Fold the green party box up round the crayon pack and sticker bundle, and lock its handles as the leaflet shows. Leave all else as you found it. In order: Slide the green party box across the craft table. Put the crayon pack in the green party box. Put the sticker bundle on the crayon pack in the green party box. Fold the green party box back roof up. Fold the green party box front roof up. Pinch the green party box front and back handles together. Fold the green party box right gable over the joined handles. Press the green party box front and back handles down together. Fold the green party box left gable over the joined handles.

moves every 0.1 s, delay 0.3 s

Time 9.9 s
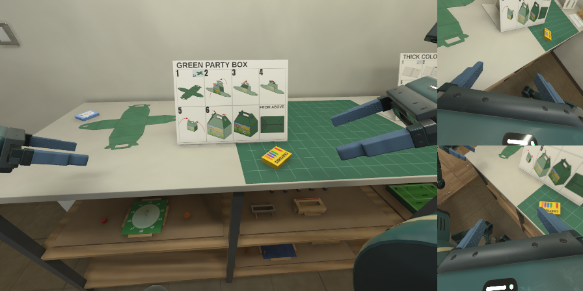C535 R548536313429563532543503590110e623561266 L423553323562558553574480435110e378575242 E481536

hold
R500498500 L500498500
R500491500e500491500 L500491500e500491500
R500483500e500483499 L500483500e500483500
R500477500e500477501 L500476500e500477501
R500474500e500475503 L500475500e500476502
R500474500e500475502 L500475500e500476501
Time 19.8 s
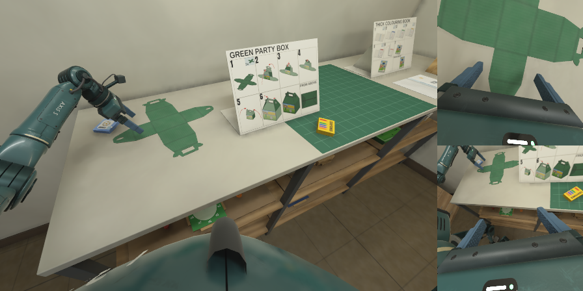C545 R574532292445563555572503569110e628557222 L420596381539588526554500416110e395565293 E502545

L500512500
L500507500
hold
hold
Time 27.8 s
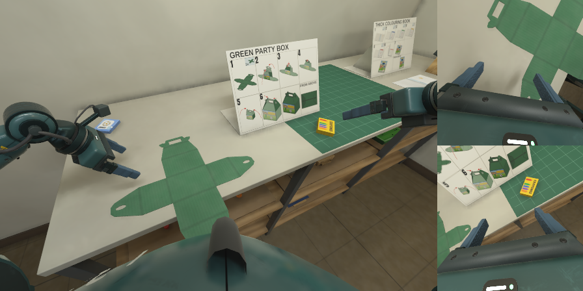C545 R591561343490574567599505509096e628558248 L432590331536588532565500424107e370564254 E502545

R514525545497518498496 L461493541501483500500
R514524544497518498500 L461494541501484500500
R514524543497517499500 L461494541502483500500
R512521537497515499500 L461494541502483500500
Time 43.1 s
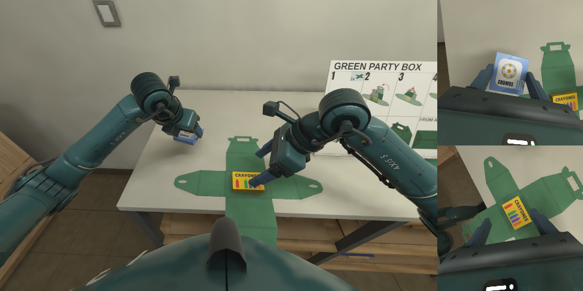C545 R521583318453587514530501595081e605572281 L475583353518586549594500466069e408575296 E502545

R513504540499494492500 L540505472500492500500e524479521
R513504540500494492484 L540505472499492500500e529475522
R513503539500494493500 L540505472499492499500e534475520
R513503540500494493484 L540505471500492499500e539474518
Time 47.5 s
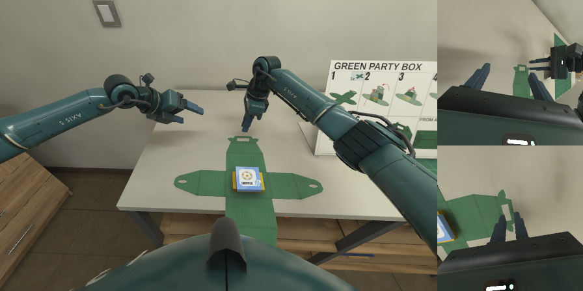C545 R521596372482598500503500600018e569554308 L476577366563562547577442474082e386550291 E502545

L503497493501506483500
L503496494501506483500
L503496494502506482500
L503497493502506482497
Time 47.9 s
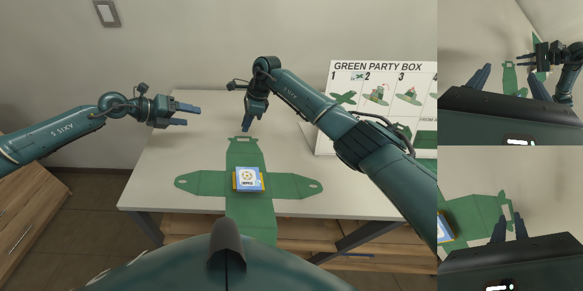C545 R521596372482598500503500600018e568554308 L477576364580543541557424468079e383557285 E502545

L502497492501506482500
L501496493501506483500
L500497494502505485500
L501497495502504488500
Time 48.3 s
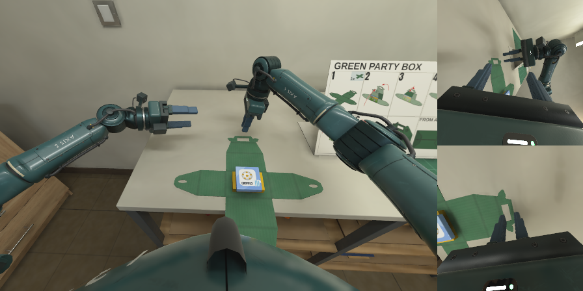C545 R521596372482598500503500600018e568554308 L478574361592520535533413462076e384568280 E502545

L501498497501503493500
L501499499500501498500
L500500500
hold
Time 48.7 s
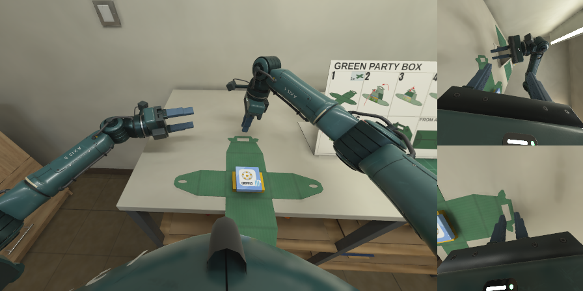C545 R521596372482598500503500600018e568554308 L478573358596500528512410459076e389578277 E502545

R500502500
R501510501
R501518501
R501521501
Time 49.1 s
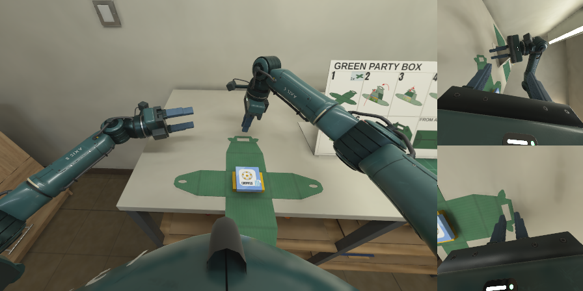C545 R521596372482598500503500600018e568554308 L478573358596500528512409459076e389579277 E502545

R500519501
R500516501
R500513501
R500507500
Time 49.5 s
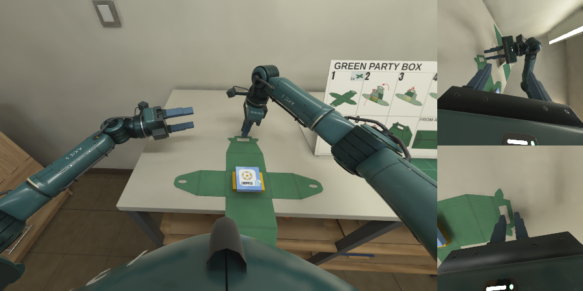C545 R521603372483598500503500600018e568557308 L478573358596500528512409459076e389579277 E502545

hold
L500501501
hold
R500503499500500500496
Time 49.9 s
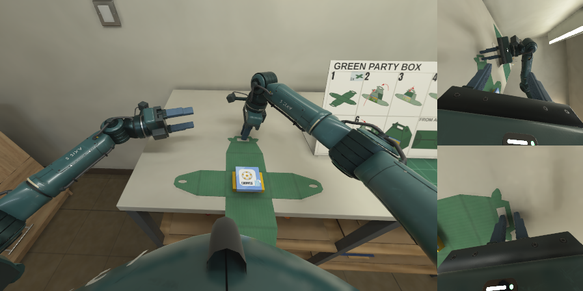C545 R521607372482598501503500600018e568558307 L478573358596500528512410459076e389579277 E502545

hold
hold
R500503501500500500496
hold
R500503501500500500497
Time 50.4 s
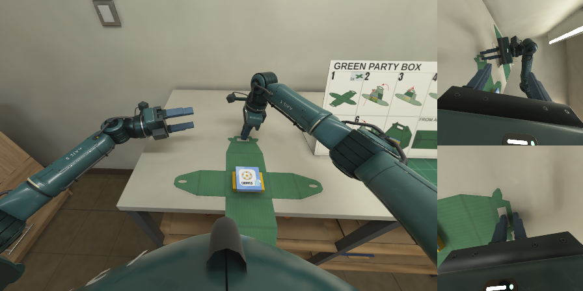C545 R521607372483598501503500600014e568559307 L478573359596500528512410459076e390579277 E502545

hold
hold
hold
hold
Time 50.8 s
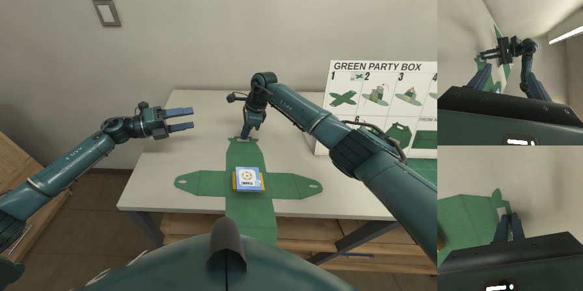C545 R521607372483598501503500600010e568558307 L478573359596500528512410459076e390579277 E502545

R500492500507500500500
R500482500513500499500
R501475498517500499500
R500475496517500500500e525506490 L502500500
R500476494517500500500 L512506504
R500477493516500499500 L523511508
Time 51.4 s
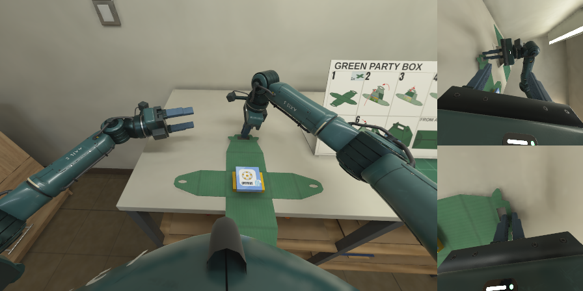C545 R521603372483598510503491600010e573559306 L478573359596500528512409459076e389579277 E502545

R500479492516500499500 L533515512
R500481492514500500500 L538517513
R500489494508500500500 L539515511
R500496498503500500500 L538511508
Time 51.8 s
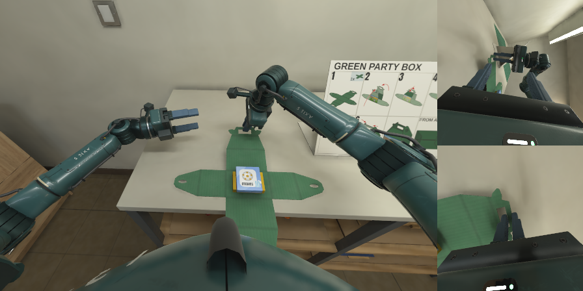C545 R521593370484593534503466594010e583561302 L483575360596500528512409459076e393581279 E502545

L536507504
L533502501
L529500499
L525500499
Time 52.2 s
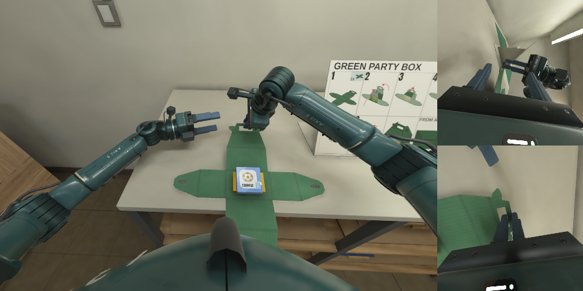C545 R521587367484587547503453588010e588561300 L500581365596500528512409459076e405585286 E502545

L515500500
hold
hold
hold
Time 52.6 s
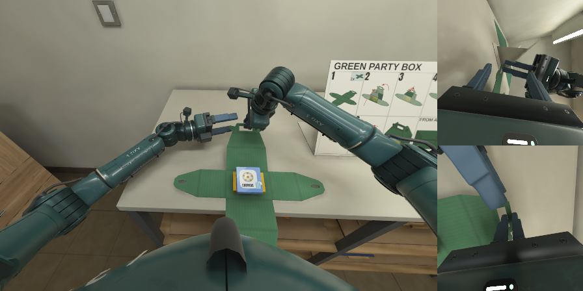C545 R521588367484587547503453588010e588561300 L512582365596500528512410459076e413585290 E502545

R500500500500500500508
hold
hold
hold
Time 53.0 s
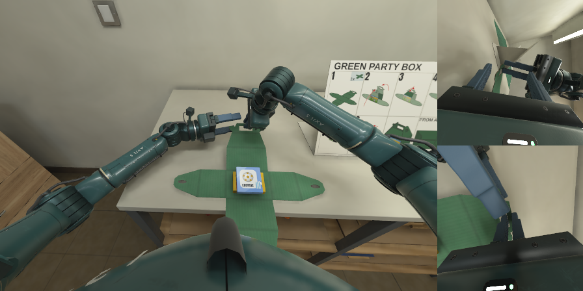C545 R521587367484587547503453588010e588561300 L514582365596500528512410459076e413585290 E502545

R500498498
R502489492499499502500
R505480483498497506500
R511484469497494510500
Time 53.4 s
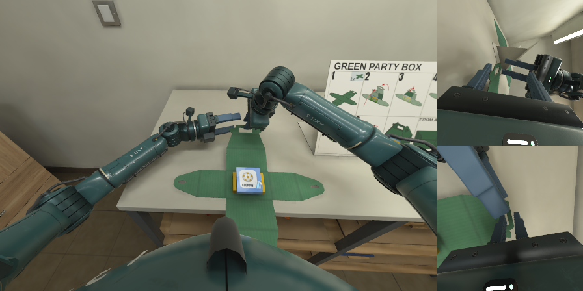C545 R521587367484587547503453588018e588561300 L514582365596500528512410459076e413585290 E502545

R517495458496492513497
R520504453495492514500
R520507451494491515495
R520508450494491515500
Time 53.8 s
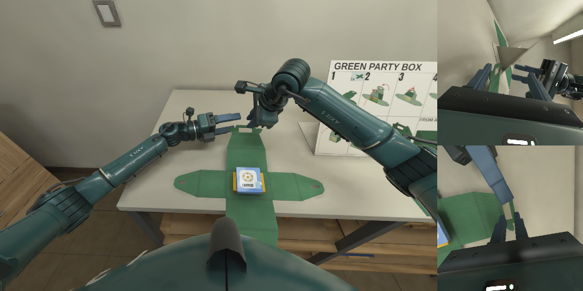C545 R523582360475586544503455589018e594561296 L514582365596500528512410459076e413585290 E502545

R521508450495491515500
R520509449494491515500
R518510448493492516497
R514510448493493517500
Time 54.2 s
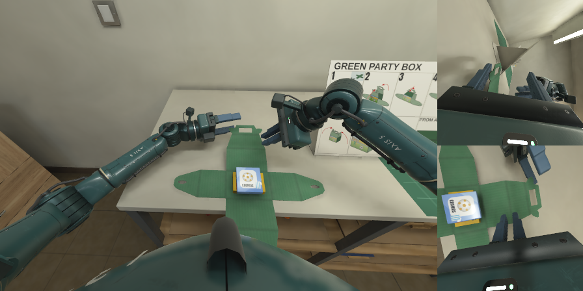C545 R532583340453581533500462593012e612565277 L514582365596500528512410459076e413585290 E502545

R511511449493494517500
R506512449492495516500
R502513450491496516500
R499514452490496516500
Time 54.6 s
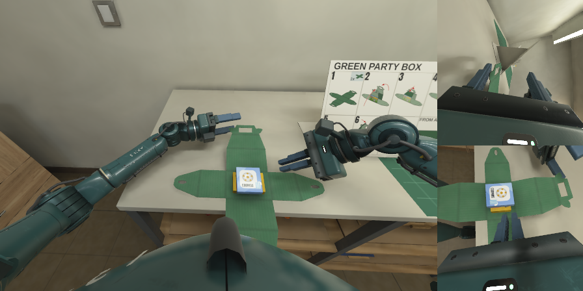C545 R539587318432571520497470595009e627559252 L514582365596500528512410459076e413585290 E502545

R497515453489497516492
R495514454489499516500 L500500500
R495515456490500515500
R496519465492502515500
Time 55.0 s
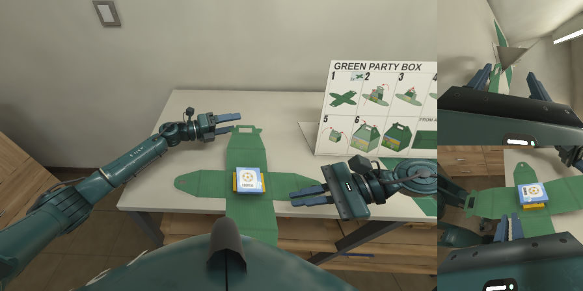C545 R541593296416555507497482598009e632541237 L514582365596500528512410459076e413585290 E502545

R498523474495505516500
R500527488498510515500
R500528499500512513500
R490526505500512510500
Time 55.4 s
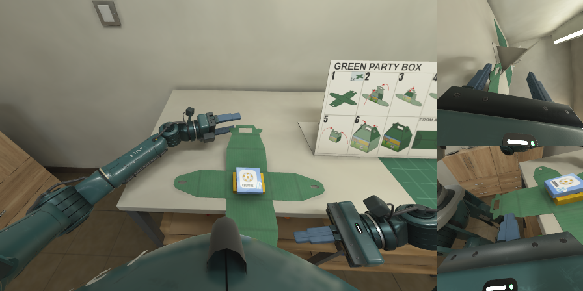C545 R539599279406535501500496600000e633535236 L514582365596500528512410459076e413585290 E502545

R477522506500510508500
R465513505501507505500
R459505503
R461500502
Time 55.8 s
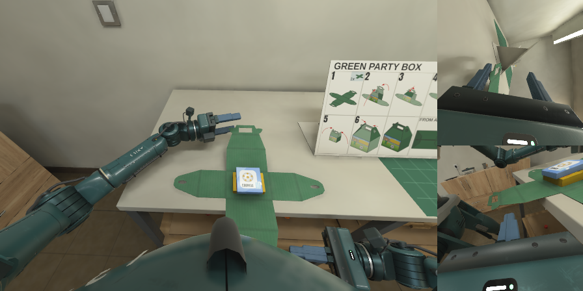C545 R537611276403516516516500599000e631549233 L514582365596500528512410459076e413585290 E502545

R468499501
R481499500
hold
R500500500
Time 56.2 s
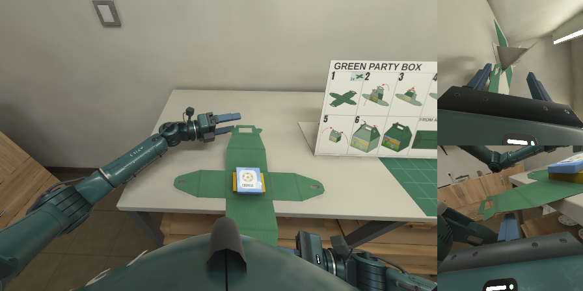C545 R521614278403512522522500597000e626565231 L514582365596500528512410459076e413585290 E502545

hold
R500498500
R500489498 L500500499
R500478496 L500500498
